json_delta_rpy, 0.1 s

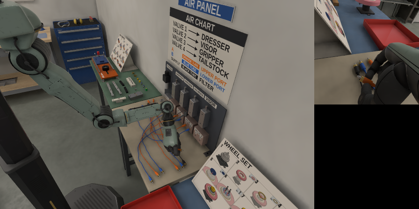R 486 -437 36, 21 -31 -93, -89 -46 -4, 1, tips 22 42 129, 25 69 131, 8 54 76, -13 52 68. Base. Camera -123 -789 889, 61 52 -60, 65 -76 1

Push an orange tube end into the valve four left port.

{"arm": {"position": {"x": 0.7, "y": 1.0, "z": 17.3}, "rotation": {"roll": 1.1, "pitch": -0.7, "yaw": 2.7}, "ring": {"ring_x": 0.0, "ring_y": -0.2, "ring_z": 1.0}}}
